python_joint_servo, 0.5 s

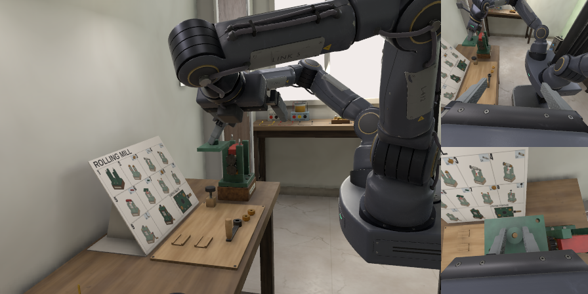R joints 27 47 66 92 96 -68 57, 594 -145 252, 51 -1 -86, 0 -100 1, 32. L joints 66 21 42 74 21 115 65, 358 350 389, -15 -87 -47, -99 16 2, 110. Torso joints 503. Base. Camera 232 996 459, 28 -94 -19, -96 -27 -5
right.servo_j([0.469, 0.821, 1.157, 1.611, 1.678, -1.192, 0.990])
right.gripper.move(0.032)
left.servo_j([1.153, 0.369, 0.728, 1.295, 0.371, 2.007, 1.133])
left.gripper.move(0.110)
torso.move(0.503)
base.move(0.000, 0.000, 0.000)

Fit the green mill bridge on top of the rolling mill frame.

right.servo_j([0.846, 0.682, 1.340, 1.650, 1.830, -1.139, 0.708])
right.gripper.move(0.022)
left.servo_j([1.153, 0.369, 0.728, 1.297, 0.370, 2.005, 1.132])
